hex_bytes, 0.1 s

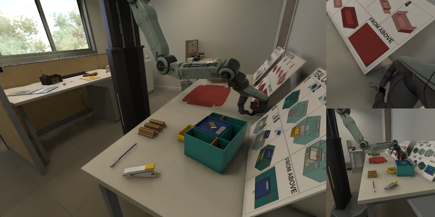R 398 348 632, 5 100 -1, 100 -5 -5, 6, tips 22 37 128, 24 72 131, 8 53 77, -14 51 69. Base. Camera 1154, -3 41 91, 100 7 0

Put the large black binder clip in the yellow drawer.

8047FE7F2800800800FFF800800800800800800800800800800800800800800800
